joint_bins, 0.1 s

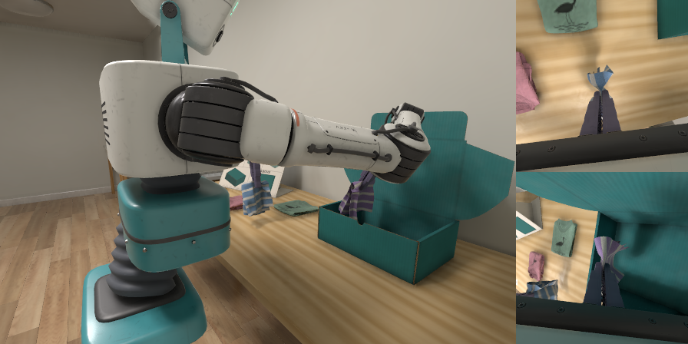R joints 78 14 -58 50 -93 82 29, 640 -32 192, 10 54 -84, 5 -84 -53, 3. L joints 67 62 -59 110 -90 96 46, 427 275 157, 1 -17 -98, 2 -98 17, 3. Torso joints 374. Base. Camera -89 -558 405, 52 83 -20, 85 -53 0

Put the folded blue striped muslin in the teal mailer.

121 129 128 127 129 122 122 1 128 128 128 128 128 128 128 12 128 128 128 128
